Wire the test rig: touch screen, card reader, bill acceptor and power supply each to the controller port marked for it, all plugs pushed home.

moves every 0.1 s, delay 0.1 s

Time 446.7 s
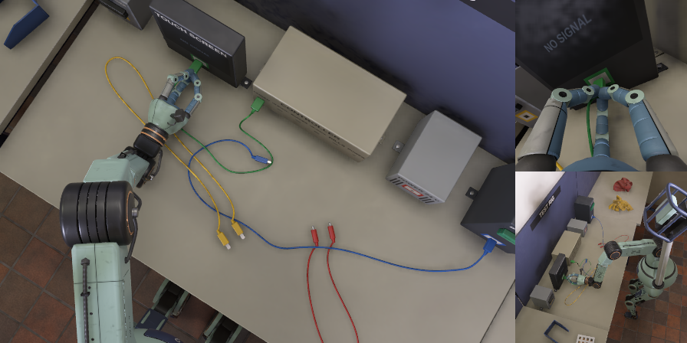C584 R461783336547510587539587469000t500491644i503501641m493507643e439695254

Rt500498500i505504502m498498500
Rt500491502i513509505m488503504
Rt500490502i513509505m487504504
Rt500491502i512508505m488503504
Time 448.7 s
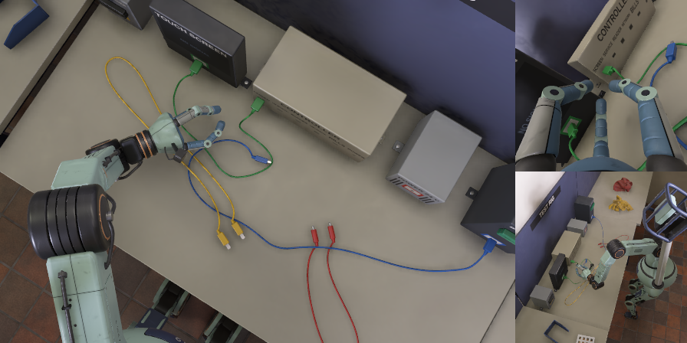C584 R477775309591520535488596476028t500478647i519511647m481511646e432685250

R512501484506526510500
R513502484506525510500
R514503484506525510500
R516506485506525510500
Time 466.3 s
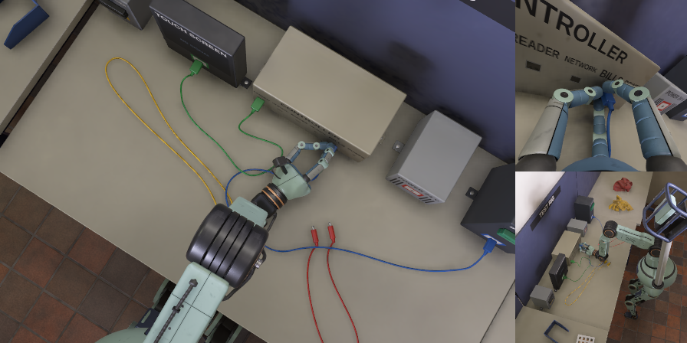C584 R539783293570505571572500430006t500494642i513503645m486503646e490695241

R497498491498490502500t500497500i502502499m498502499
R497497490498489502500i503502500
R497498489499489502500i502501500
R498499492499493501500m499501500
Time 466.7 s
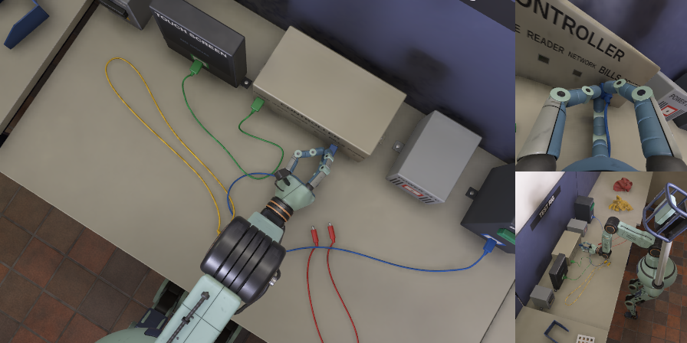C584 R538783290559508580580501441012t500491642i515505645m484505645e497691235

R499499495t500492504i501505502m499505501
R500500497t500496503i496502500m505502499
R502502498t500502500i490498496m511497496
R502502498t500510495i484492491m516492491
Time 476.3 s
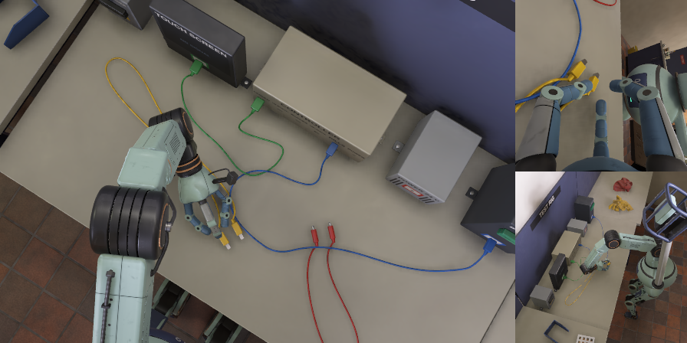C584 R477787246537547420431456443030t500477647i520512647m479512646e454685250

R503514493500499500500
R502508497
hold
Rt500503501i496498500m502496501
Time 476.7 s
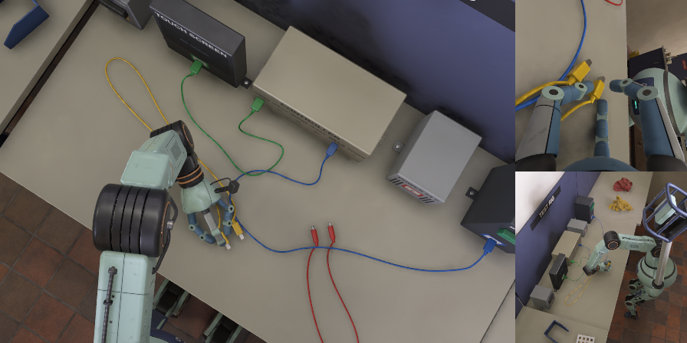C584 R478791243538547420432456442028t500479646i520512647m482514646e454687251

hold
Rt500503501i496498500
R501502499t500504501i496497500m503495500
Rt500504500i496497500m503495500
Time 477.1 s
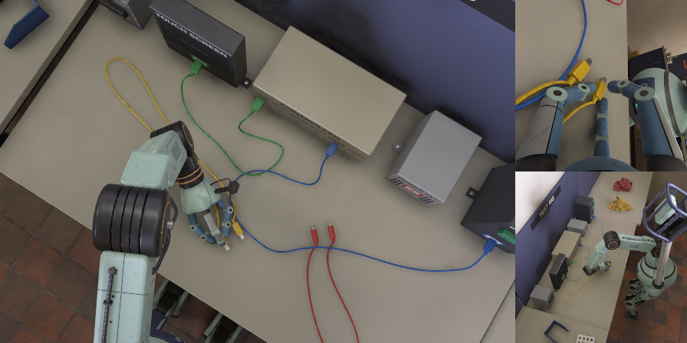C584 R478792243538547420432456441019t500484646i516509647m486511647e454687251

Rt500504500i496497500m503495500
Rt500499500i495498500m498498500
Ri495498500
Ri495498500
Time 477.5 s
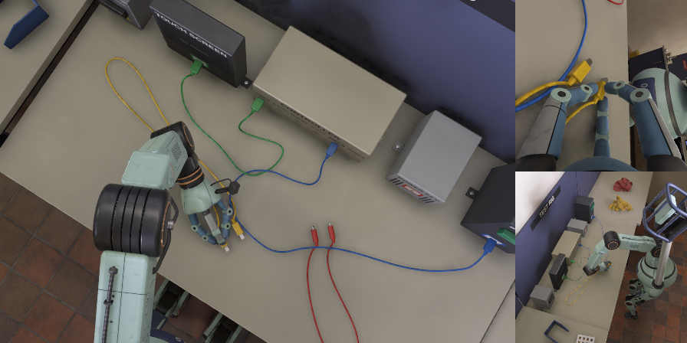C584 R478792243538547420432456442013t500486647i511507647m487511647e454687251

Ri495497500
Ri495497500
Rt500501500i499499499m500497500
Rt500505498i493496496m506494497
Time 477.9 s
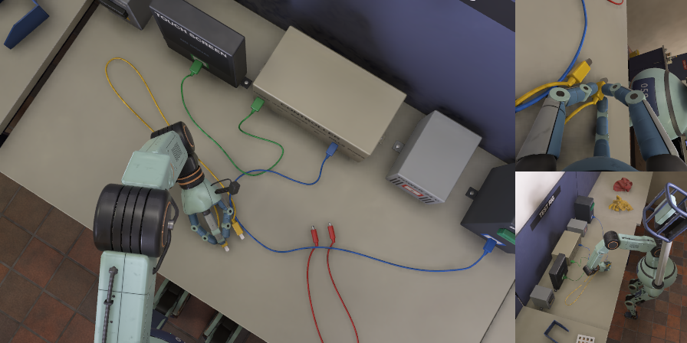C584 R478792243538547420432456442011t500485646i508505647m487511647e454687251

Rt500510495i488493491m512490493
Rt500513493i484490488m515488490
Rt500512494
R500496501i485491490
R500490501
R500482500t500510495i489494493m512491493
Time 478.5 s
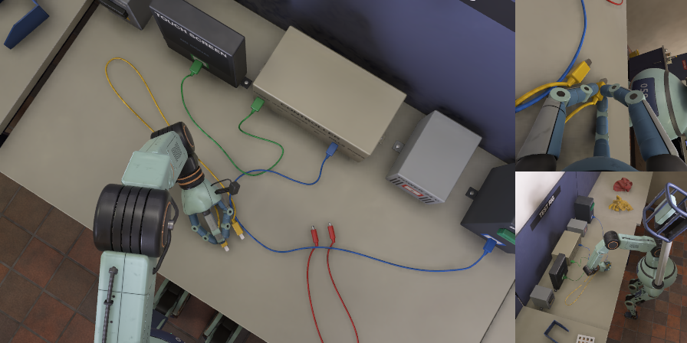C584 R478790243538547420432456441007t500486646i505503645m488509646e454686250

R500475500t500508496i492496495m509492494
R500478500
R500489500
Ri493496496
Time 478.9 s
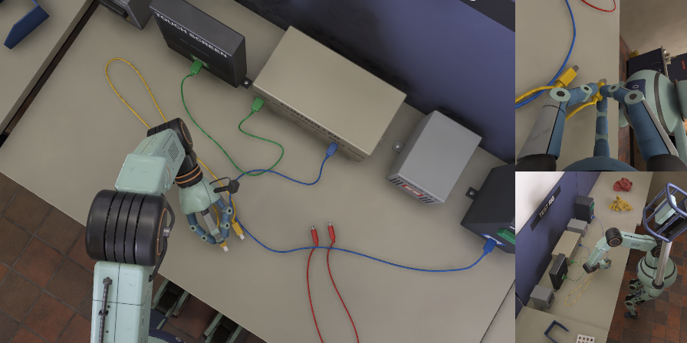C584 R478782243538547420432456441007t500486646i505503645m488509646e454679247

hold
hold
R498496513
R496492527t500510496i492495495m511492494
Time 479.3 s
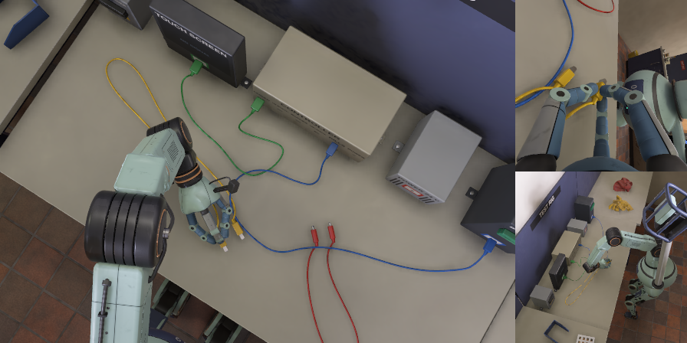C584 R478781245538547420432456441007t500486646i505503645m488509646e454680248

R494489538
R493487545t500510495i491495494m511491493
R493486550
R492485553500499500500t500512494i490494493m513490492
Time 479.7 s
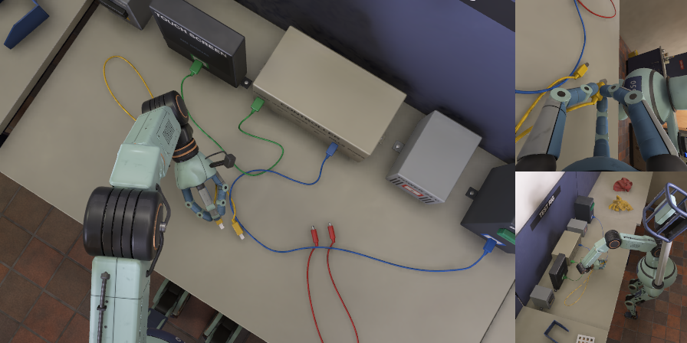C584 R475776261538547420432456442007t500486646i505503645m488509646e451687251

R492484554503497500500t500513493i488493492m515489491
R492484553507494499500t500514493i488492492m515488490
R491484550513489499500
R489485548518484499500
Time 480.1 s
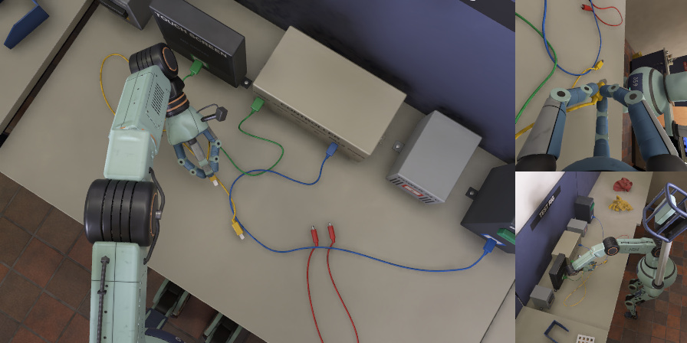C584 R471769288545555430438463431007t500486646i505503645m488509646e445696254

R486488543521482499500
R483492539521482499500
R479497534521482499500
R475501529522482499500
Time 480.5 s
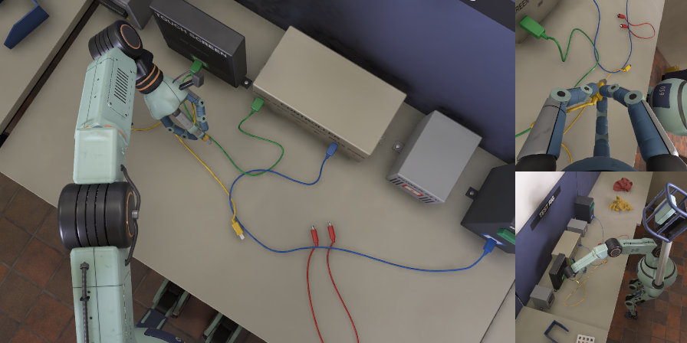C584 R464766306560571463458488410007t500487646i505503645m488509646e437686251

R472502525522482499500
R470503522521483500500
R471503521521483500500
R472502521521482500500
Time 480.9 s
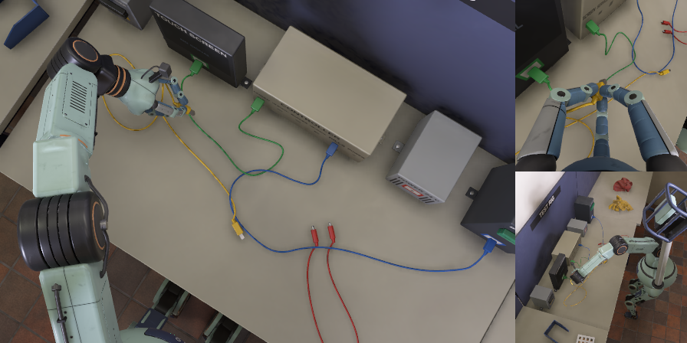C584 R452767317565576503483519403007t500487646i505503645m488509646e430673244

R472502521521482500500
R473503521521483499500t499514492i489493493m515487490
R473503521521483499500
R474503520520483500500
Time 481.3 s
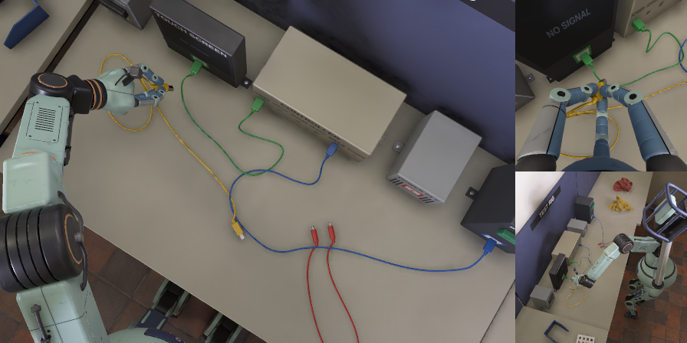C584 R441768326561569538504545411007t500487646i505503645m488509646e425668240

R474503520519484500500
R475503520518485499500
R475505520518485499500
R474506522519484499500
